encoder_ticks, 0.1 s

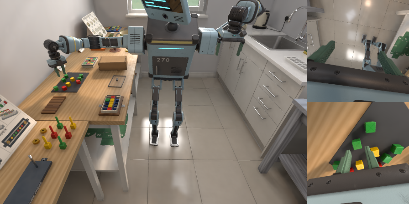R joints -35 75 77 68 -102 101 -92, 240 -787 73, -1 1 -100, -82 57 2, 34. L joints 30 129 26 122 -43 90 -140, 332 320 299, 0 0 -100, 0 -100 0, 110. Torso joints 394. Base. Camera 1331 -51 675, -80 -5 -60, -6 100 1
1651,2904,2926,2819,891,3197,997,34,2390,3514,2349,3431,1562,3071,458,110,394,0,0,2048

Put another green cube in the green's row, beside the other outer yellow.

1650,2900,2910,2819,893,3177,997,34,2390,3514,2349,3431,1562,3071,458,110,394,0,0,2048
